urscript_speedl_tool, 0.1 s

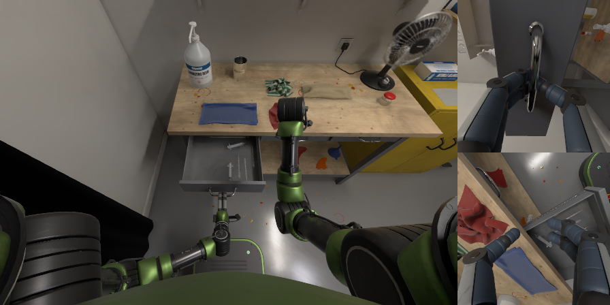R 241 597 482, 7 99 12, -50 14 -86, 40, tips 0 -29 145, 12 28 146, -12 28 146. L -30 848 282, 0 4 100, 0 100 -4, 0, tips 0 3 142, 12 1 144, -12 0 143. Base. Head 0 58. Camera 1645, 0 85 53, 100 0 0

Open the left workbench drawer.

speedl(in_tool([0.000, 0.000, 0.000, 0.00, 0.00, 0.00]), a=5) # right
rq_move(173) # right
set_thumb([0.000, 0.000, 0.000]) # right
set_index([0.000, 0.000, 0.000]) # right
set_middle([0.000, 0.000, 0.000]) # right
speedl(in_tool([0.000, 0.000, 0.000, 0.00, 0.00, 0.00]), a=5) # left
rq_move(255) # left
set_thumb([0.000, 0.000, 0.000]) # left
set_index([0.000, 0.000, 0.000]) # left
set_middle([0.000, 0.000, 0.000]) # left
set_base([0.000, 0.000, 0.00])
set_head([0.00, 0.00])
